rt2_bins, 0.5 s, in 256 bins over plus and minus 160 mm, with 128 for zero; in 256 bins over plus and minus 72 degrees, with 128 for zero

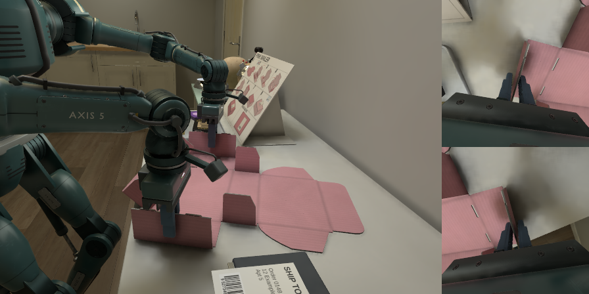R 524 -227 846, 0 5 -100, 0 -100 -5, 12. L 522 179 846, 0 -5 -100, 1 -100 5, 15. Base. Camera 667 -641 1179, -13 91 -39, 99 16 3

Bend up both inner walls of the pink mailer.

0 128 129 126 126 128 128 255 128 127 126 130 128 129 255 128 128 128
